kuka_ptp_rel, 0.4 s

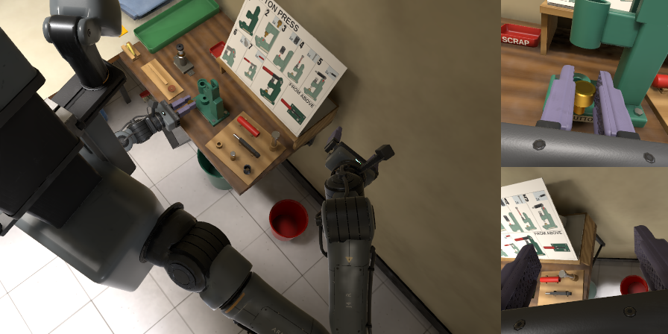R joints -31 77 65 138 -74 -9 -44, 442 -393 487, 80 13 -59, -4 -96 -26, 94. L joints -3 33 -46 90 28 9 -149, 503 173 77, 94 -34 -9, -34 -94 0, 23. Torso joints 516. Base. Camera -13 -372 1310, 32 17 -93, 54 -84 3

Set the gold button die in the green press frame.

R: PTP_REL {A1 -0.02, A2 -0.08, A3 0.01, A4 0.17, A5 -0.05, A6 -0.02, A7 0.12}
L: PTP_REL {A1 2.83, A2 -1.71, A3 -0.23, A4 -2.94, A5 -0.95, A6 -0.35, A7 0.69}
L: GRIP(0.0)
